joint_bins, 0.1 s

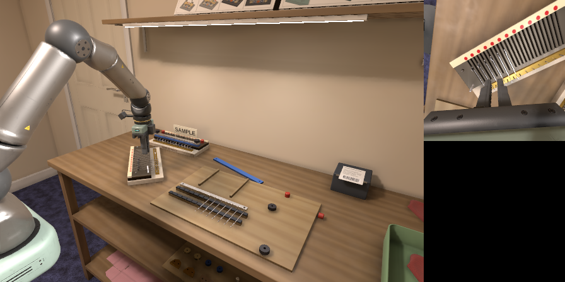R joints 17 35 31 100 -22 51 -92, 562 52 908, 0 0 -100, 90 43 0, 11. Torso joints 487. Base. Camera -67 -711 1343, 76 52 -38, 57 -82 0

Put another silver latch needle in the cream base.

133 126 120 130 134 126 145 25 128 128 128 128
